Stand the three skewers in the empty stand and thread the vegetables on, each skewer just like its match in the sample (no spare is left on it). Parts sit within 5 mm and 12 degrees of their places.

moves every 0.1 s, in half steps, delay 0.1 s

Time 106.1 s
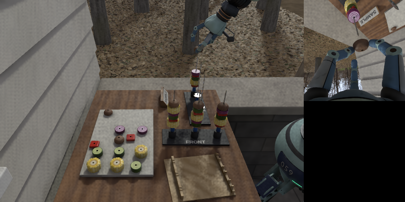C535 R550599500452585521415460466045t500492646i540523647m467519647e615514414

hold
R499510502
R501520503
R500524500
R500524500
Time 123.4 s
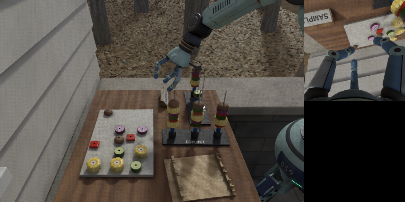C535 R508624459450586488447459425052t500492647i550529647m467519647e595524417

R427568427499488502500
R430568430499494502500
R438568437
R448564446
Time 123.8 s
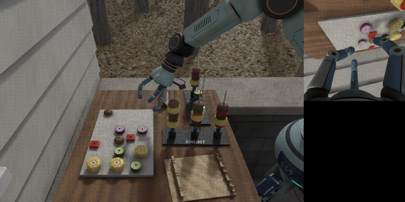C535 R490640441451586483455459421052t500492647i550529647m467519647e580535415

R467552466499500502500
R485540483
R495522494
hold
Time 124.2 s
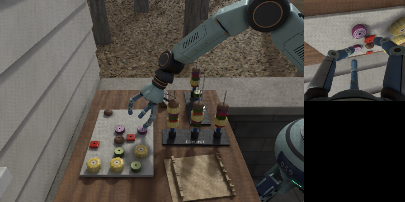C535 R484650435451585483456459421052t500492647i550529647m467519647e575541415

hold
hold
hold
R500512500
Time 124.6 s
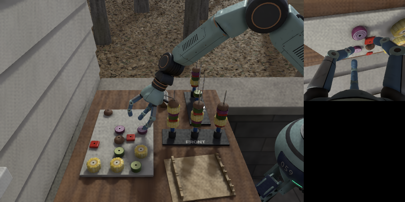C535 R484650435451585483456458421052t500492647i550529647m467519647e575541415

R500524500
R499534502
R499534502
R500528500
